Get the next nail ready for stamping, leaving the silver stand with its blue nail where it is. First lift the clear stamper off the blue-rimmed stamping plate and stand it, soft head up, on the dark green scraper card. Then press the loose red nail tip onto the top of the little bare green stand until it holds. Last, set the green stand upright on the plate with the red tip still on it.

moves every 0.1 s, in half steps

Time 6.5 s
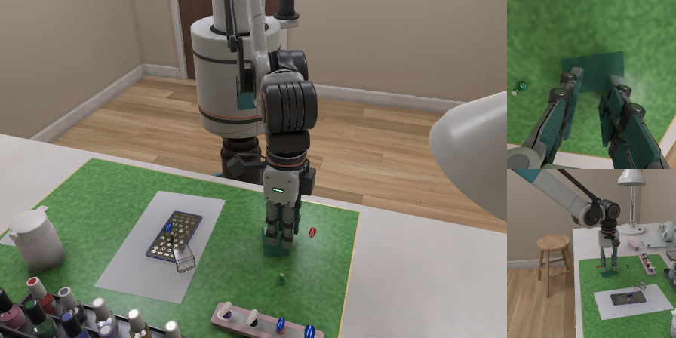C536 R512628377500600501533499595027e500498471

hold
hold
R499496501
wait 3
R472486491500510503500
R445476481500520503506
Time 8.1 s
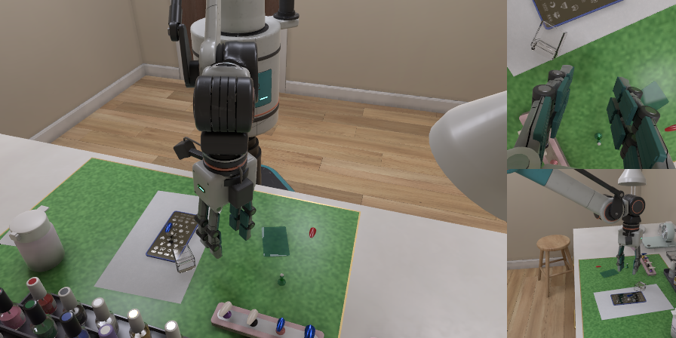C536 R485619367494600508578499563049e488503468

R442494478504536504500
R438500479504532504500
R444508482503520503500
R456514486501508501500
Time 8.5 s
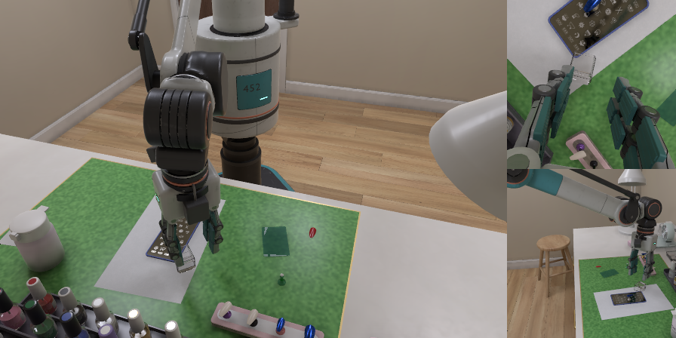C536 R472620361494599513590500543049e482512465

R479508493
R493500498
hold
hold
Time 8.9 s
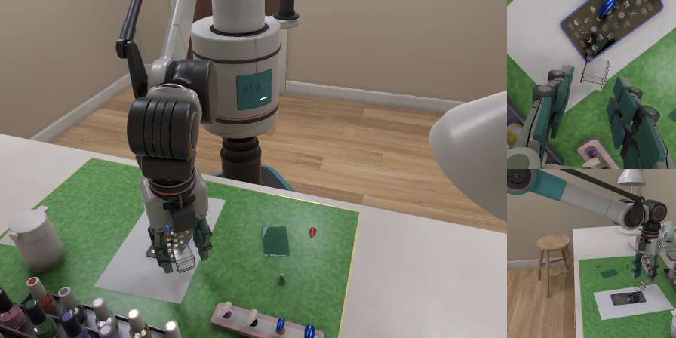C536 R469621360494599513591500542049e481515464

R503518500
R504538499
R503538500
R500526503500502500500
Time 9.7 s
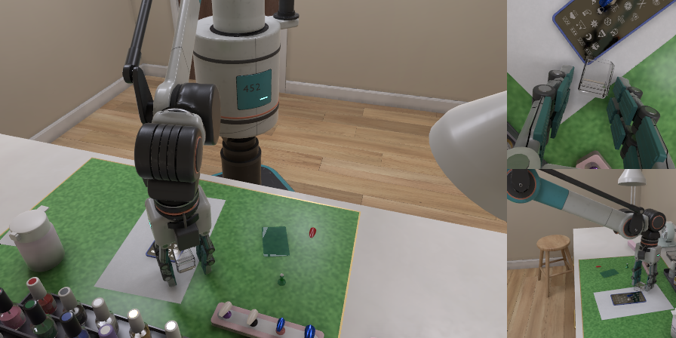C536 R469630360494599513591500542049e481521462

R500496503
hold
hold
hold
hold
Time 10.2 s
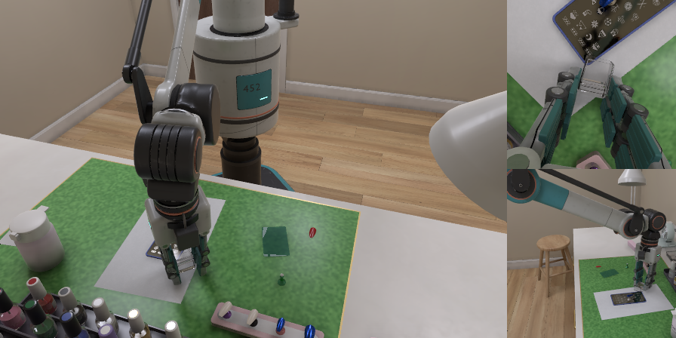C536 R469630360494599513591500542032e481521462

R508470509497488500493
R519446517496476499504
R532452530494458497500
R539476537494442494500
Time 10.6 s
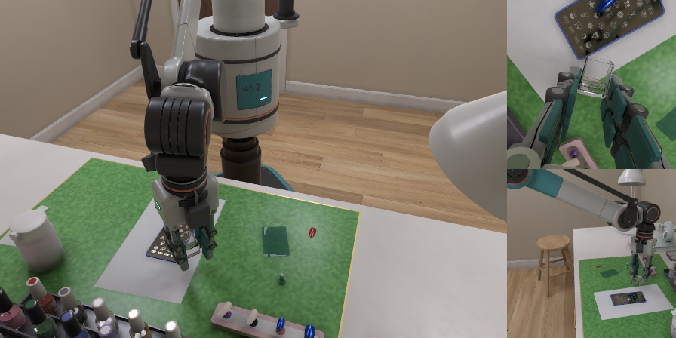C536 R473622363493599509581500558032e483509466

R543490539494434494500
R542496538496432493500
R540498539496432493500
R542500538497434491500
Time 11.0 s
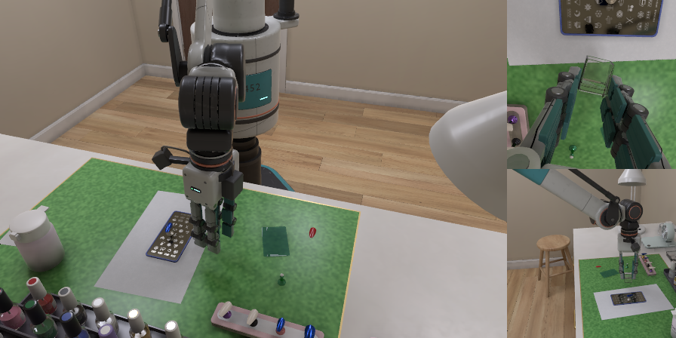C536 R481622370495600503547500588032e486497471

R546508542499442493500
R546518542499452493500
R531526529500470494500
R514528514
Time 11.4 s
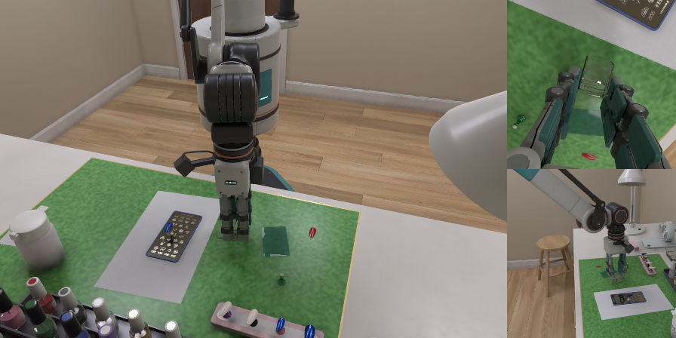C536 R491625379500600500508500600032e489494473

R504520507
R501508504
R500500503
hold
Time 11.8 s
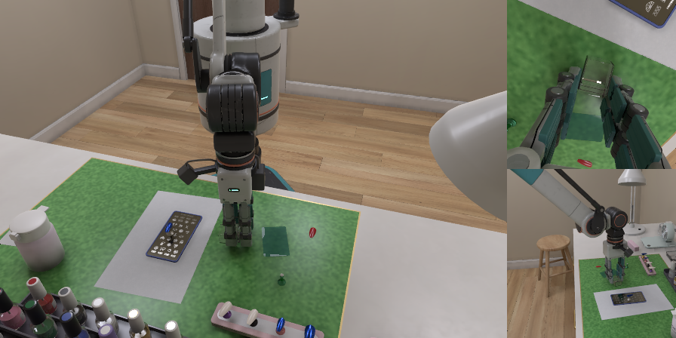C536 R492629380500600500506500600032e490496472

hold
R500498500499500501515
hold
hold
hold
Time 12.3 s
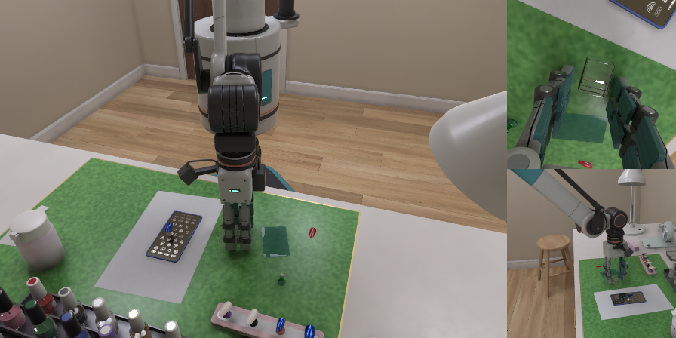C536 R492630380500600500506500600047e490496472

R500494503500500506500
R497492503501500518500
R497492503502500528500
R497494503502500534500
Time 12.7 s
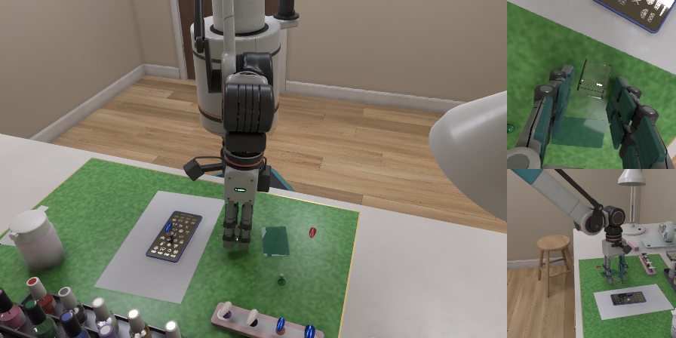C536 R491629380488599501506500600047e493496472

R496494501501500538500
R497494503502500540500
R497494503502500540500
R497494503502500540500
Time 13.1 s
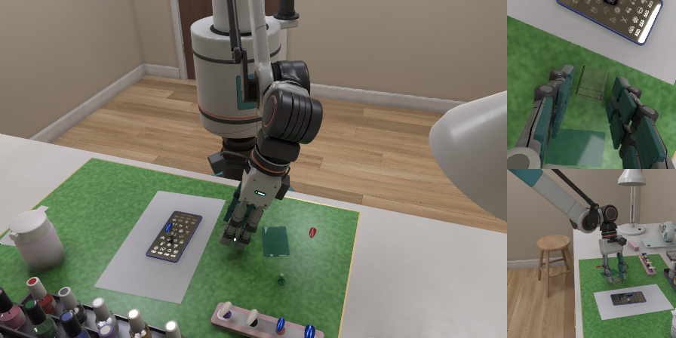C536 R490628380463593503507500600047e502501470

R497496503502500537500
R499498501501500533500
R499498501501500524500
hold
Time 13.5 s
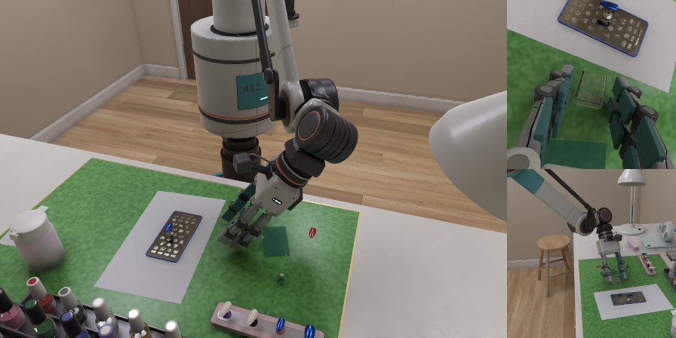C536 R490628380439579504507500600047e508508468

hold
hold
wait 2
R500496503500500500479
hold
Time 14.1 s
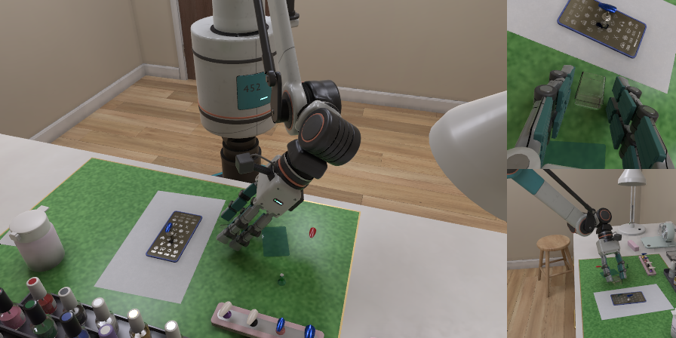C536 R490628380439579504507500600047e508509468

hold
hold
hold
hold
hold
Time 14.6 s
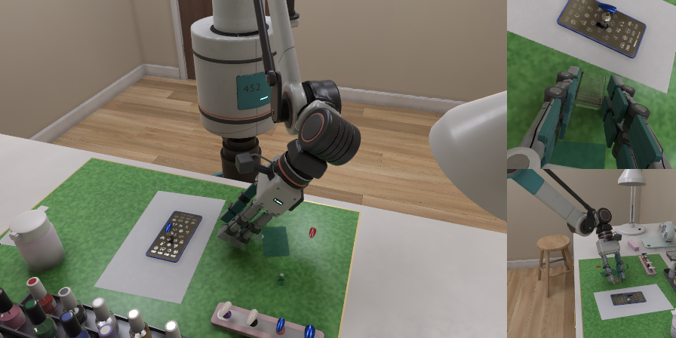C536 R490628380439579504507500600034e508509468

hold
hold
hold
R501476501499502484493
R503458500496506467504
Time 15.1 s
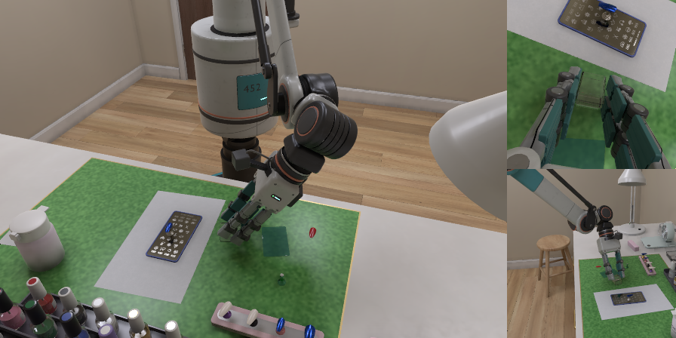C536 R490627380442581504507500600032e507506469

R506458503494508450500
R511468503494510439500
R518474502493510435500
R524480502491510433500
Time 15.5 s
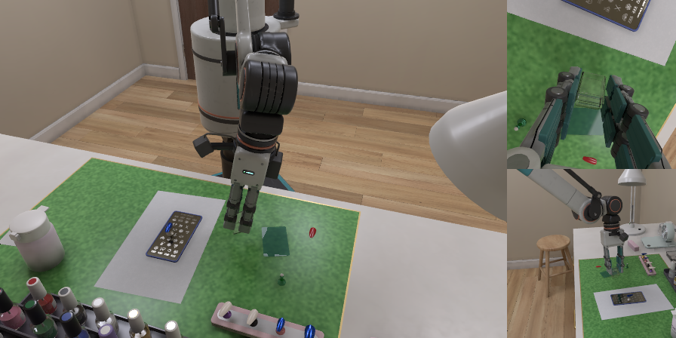C536 R493619380487599502515500599032e496492474

R528486503490512435500
R530492502487512435500
R530496502487510435500
R528500501486510433500
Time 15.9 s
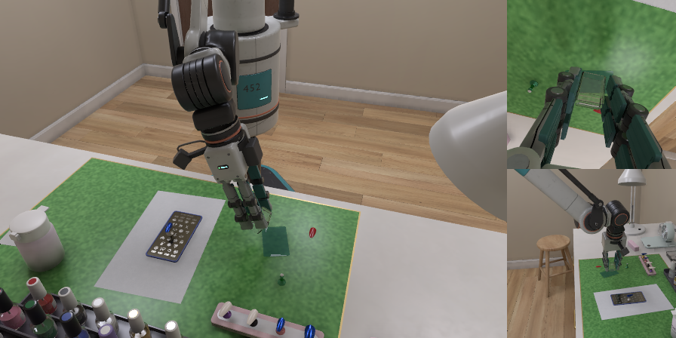C536 R500619380535593492523500597032e484488476

R525510500484512435500
R518516502484512437500
R513524502484510443500
R507530502485506453500
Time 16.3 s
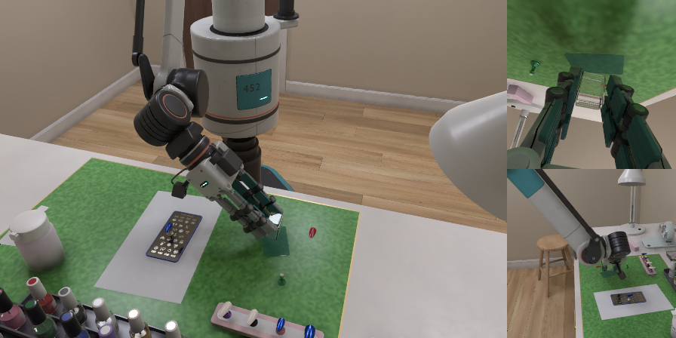C536 R503624380570568477531500595032e473498472

R504528501491504473500
R501522504
R501514504
R500508503500500500500
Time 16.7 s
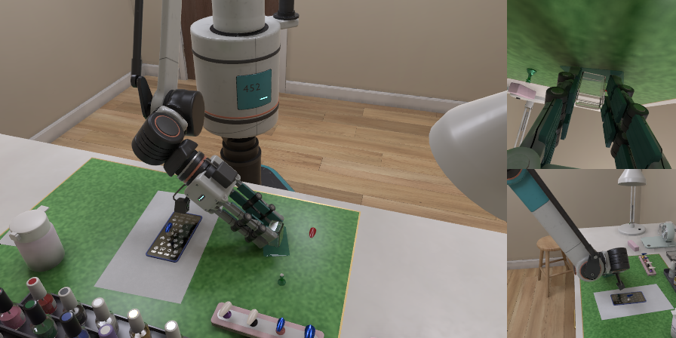C536 R504628380575562475532500595032e470506469

hold
hold
R503498500503500511500
R506494500505500520516
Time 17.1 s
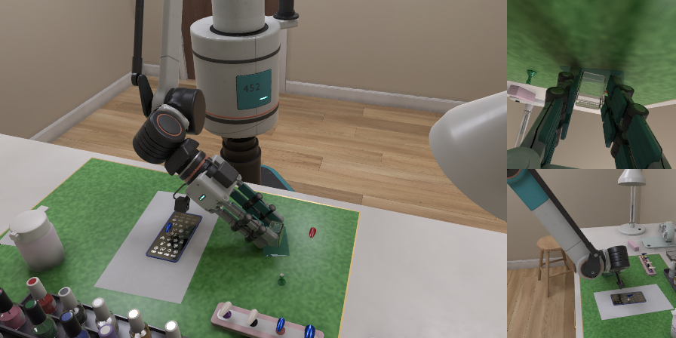C536 R504628379572565476532500595032e471505469

R506494500504500516500
hold
hold
hold
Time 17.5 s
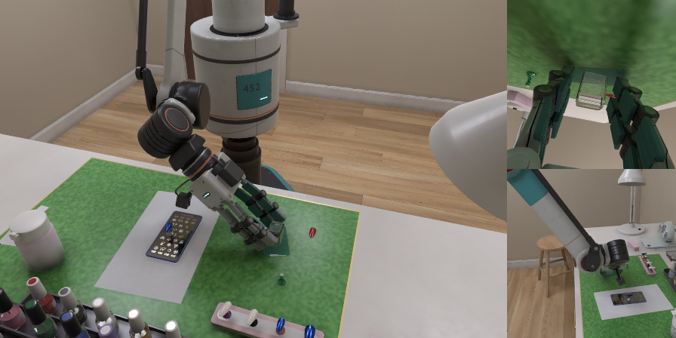C536 R504628379569569477532500595048e473502470

hold
R500492503
R504470501503500509500
R508448500507500519500
R520446503509500527500
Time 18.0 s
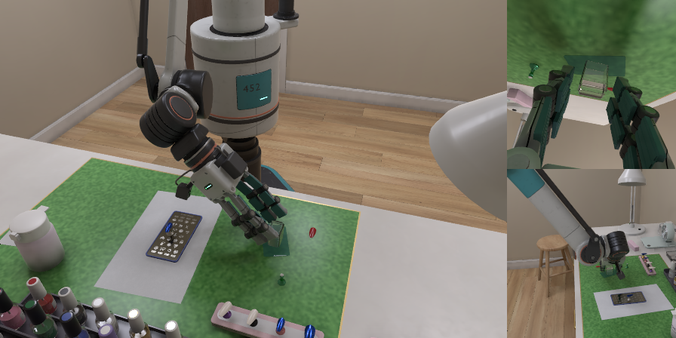C536 R505624379565572478532500595048e475496472

R528456503511500531500
R534468503511500534500
R538480505511500534500
R542490506511500534500
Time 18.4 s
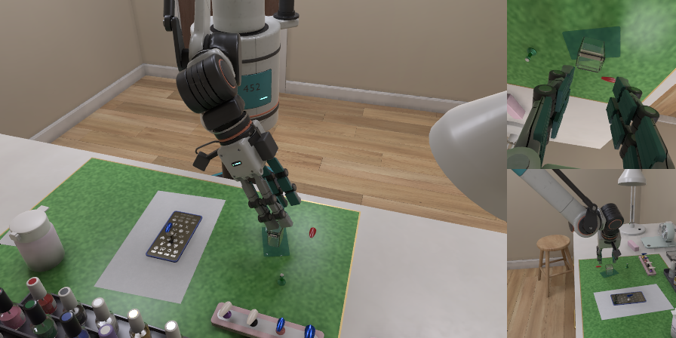C536 R512616380543589486532499595048e486487477

R544496508511500534494
R545500506511500534500
R547504508512500533487
R547512508512500533500
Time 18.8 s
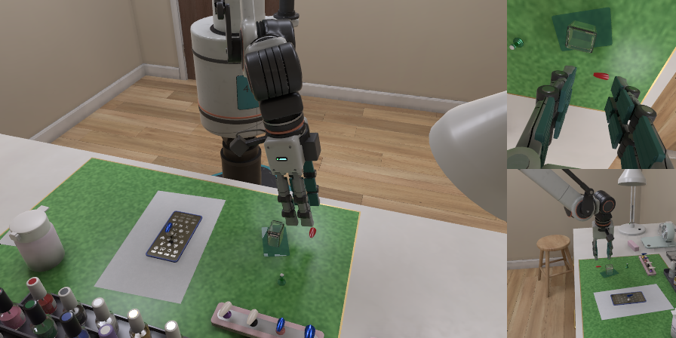C536 R522616381519598495532499595037e498487478

R548520507511500531497
R539530506507500521500
R527532505503500511500
R511520503501500504500
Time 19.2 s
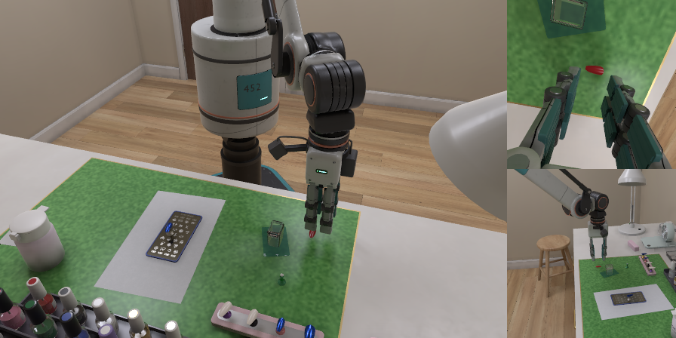C536 R530623381501600501533499594034e508494475

hold
hold
hold
R501514501
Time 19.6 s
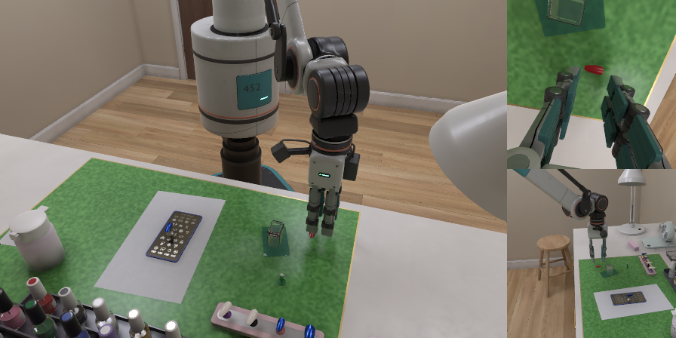C536 R531624382501600501533499594034e508495475

R501530501
R501528501
R500520503
R500512503
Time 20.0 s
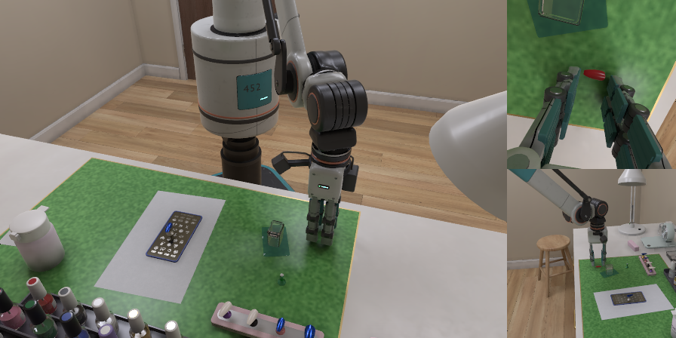C536 R531630382501600501533499594034e509499473

R499508501
hold
R499502501500500500486
hold
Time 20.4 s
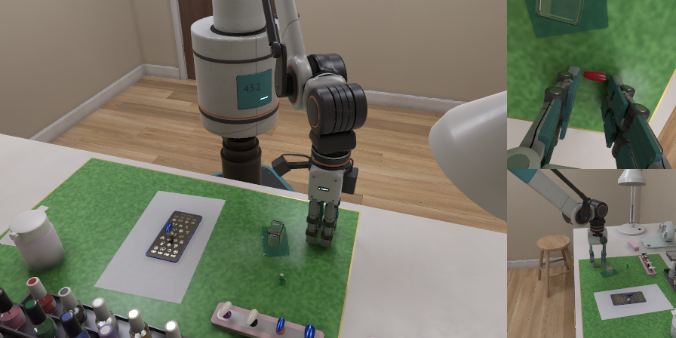C536 R531631382501600501533499594034e509499472

hold
hold
hold
hold
R499474499500500500495
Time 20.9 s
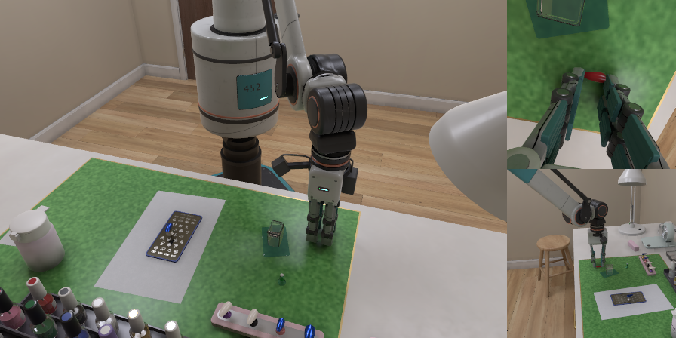C536 R531631381500600501533499595025e509500472

R494444491
R482430470499500501500
R471436447496500501500
R460460427494500500500
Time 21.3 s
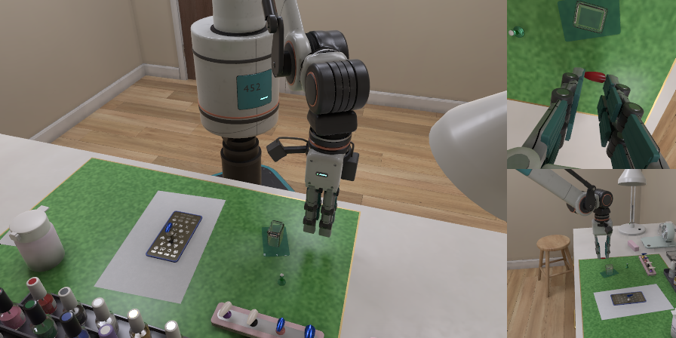C536 R528620376500600500533500595025e506495474

R455486413493500501500
R456504414
R462512426496500501500
R471516447
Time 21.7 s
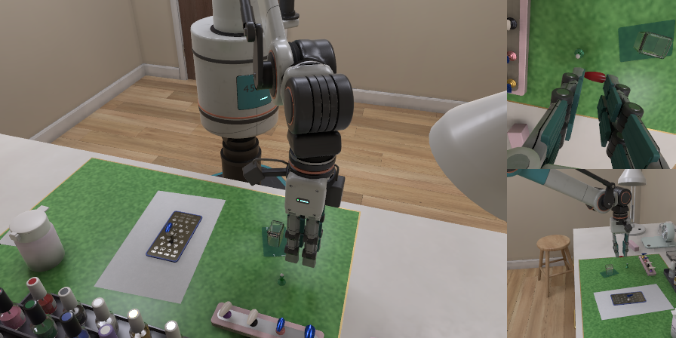C536 R519618358499600498533502595025e502508467

R481518469496500501500
R493510487
R499502499
hold
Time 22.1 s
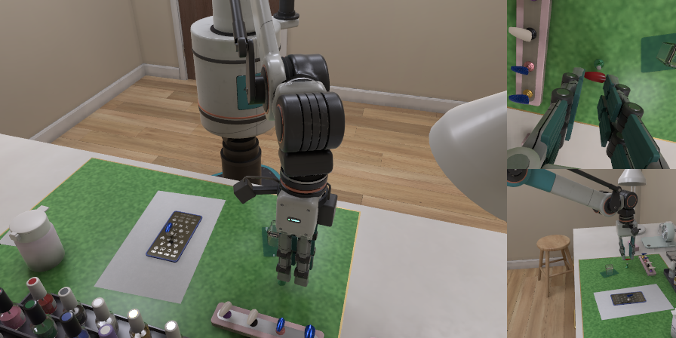C536 R515621352499600496533504594024e501514465

R500496503
R500498503
R496508504
R493518504
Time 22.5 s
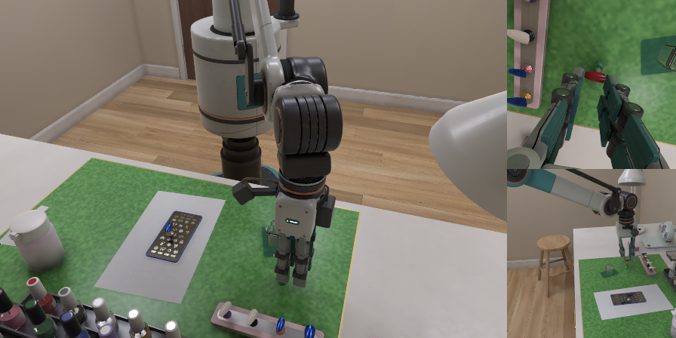C536 R515623352498600496533504594024e501514465

R494516503
R497512503
R500508503
R500504503
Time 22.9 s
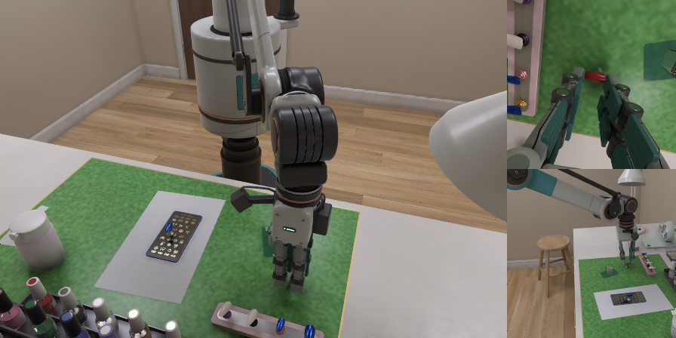C536 R514626352498600496533504594024e501516464

R500502503
R500504503
hold
R501500501
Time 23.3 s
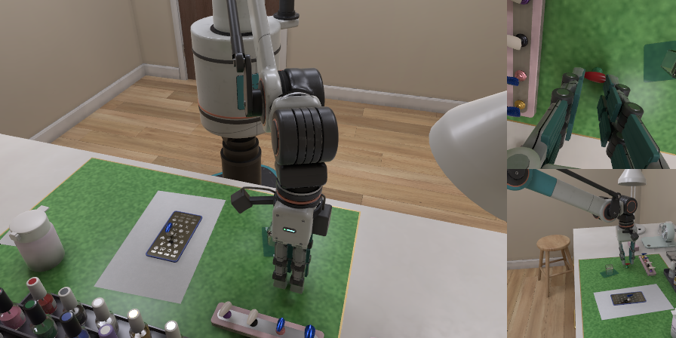C536 R514627352498600496533504594024e501516464

R501488501
R501476501
R500466503
R500464503
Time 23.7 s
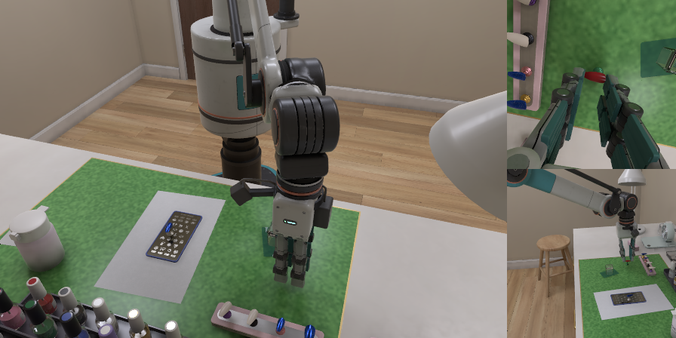C536 R514622352498600496533504594024e501514465

R500476503
hold
hold
hold
hold
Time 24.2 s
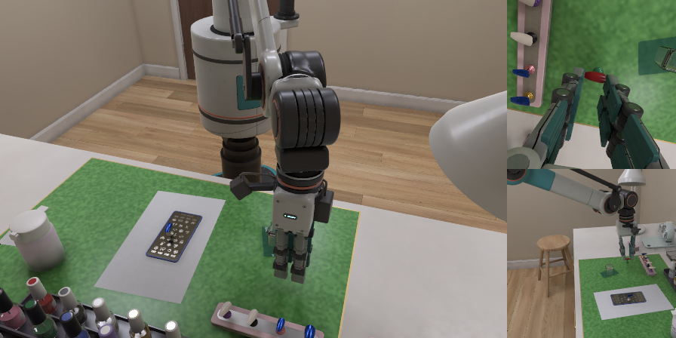C536 R514620352498600496533504594024e500512465

R474482511500502500500
R447466520500504500500
R423464527499506499500
R412472530499510501500
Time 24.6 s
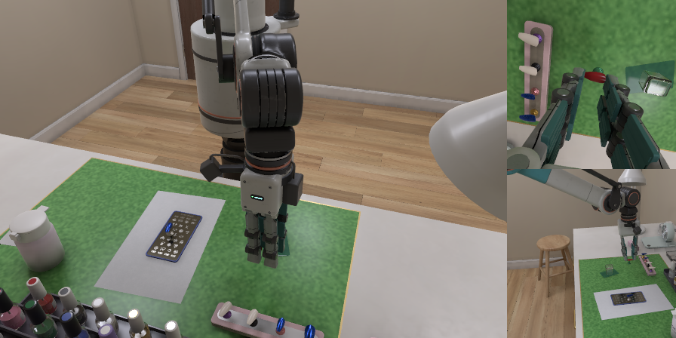C536 R501615357499600495536505593024e495504468

R402482534497512503500
R398490535497514503500
R398496535499514501500
R399500534499512501500
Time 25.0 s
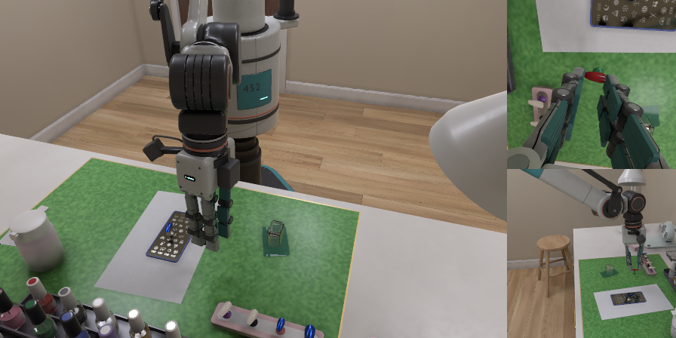C536 R481614363497600494545507589024e485495472

R409510532499508501500
R426524527499504501500
R454536516
R480542508
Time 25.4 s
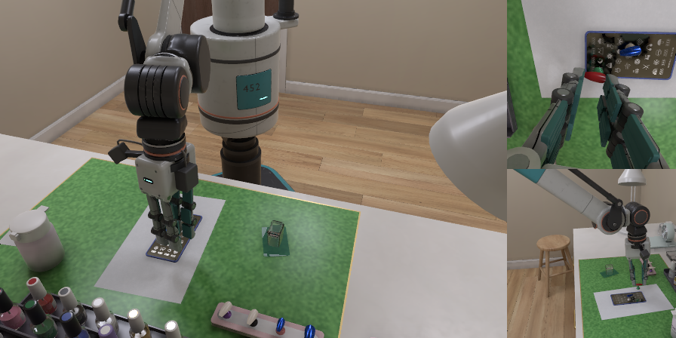C536 R465619369497600492548508587024e478495473

R496534504
R500520503
R500510503
R501504501
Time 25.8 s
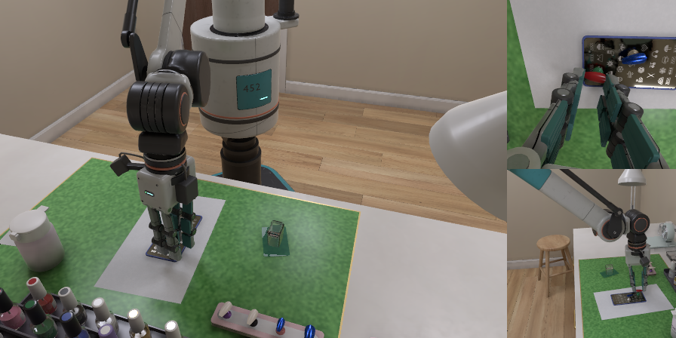C536 R464626369496600493548508587024e477498471

R501500501
hold
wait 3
R503496503
hold
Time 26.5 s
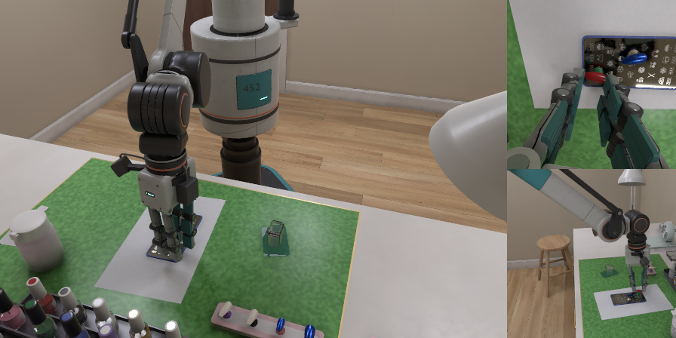C536 R464626369496600493548508587024e477499471

hold
hold
R501498501500502500514
hold
R500496503500500500500
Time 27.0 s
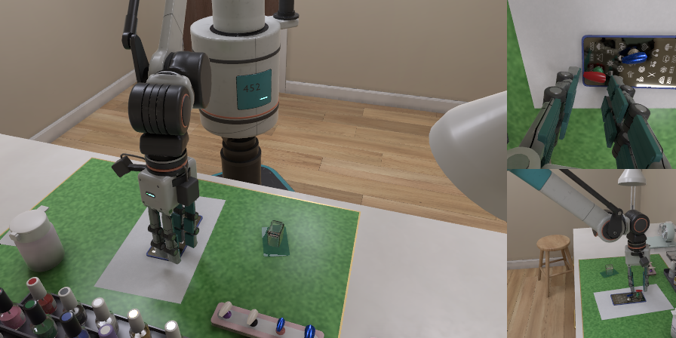C536 R464626369496600493549508587038e477499471

R500496503
R500482503
R501460501
R503438509500500500514
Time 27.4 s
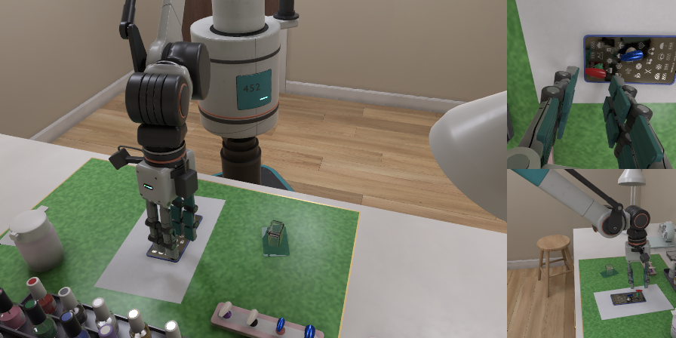C536 R464622369496600493548508587038e477496472

R504424521
R505424534500500500521
R505434545
R505446545500500500517
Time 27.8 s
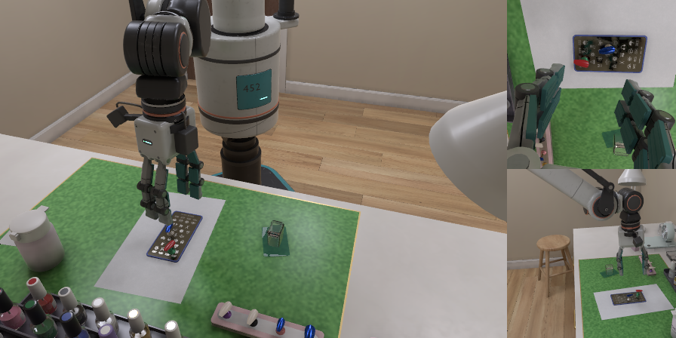C536 R465605377496600493548508587073e478483480

R505458540
R504472527
R503488514
R501496504
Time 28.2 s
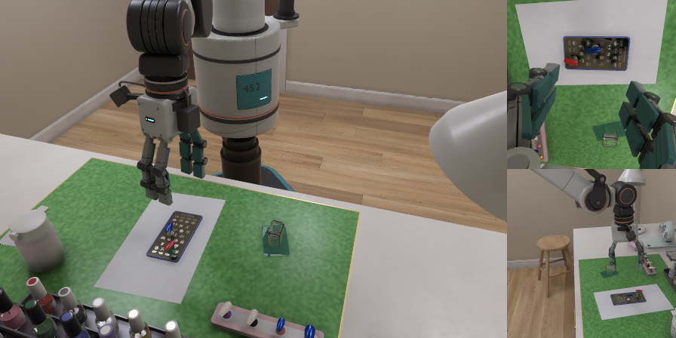C536 R466601382496600493548508587080e479477486

hold
hold
hold
hold
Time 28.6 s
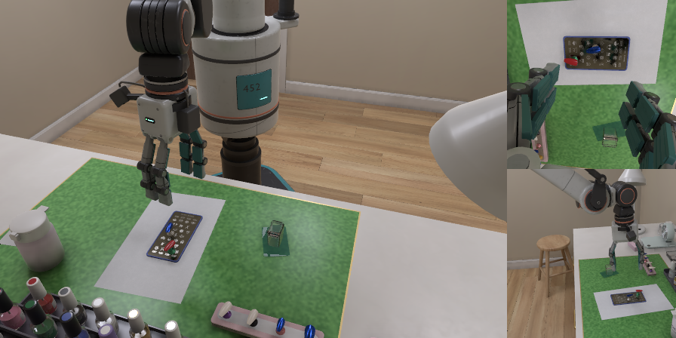C536 R466601381496600493548508587080e479477486

hold
hold
hold
hold
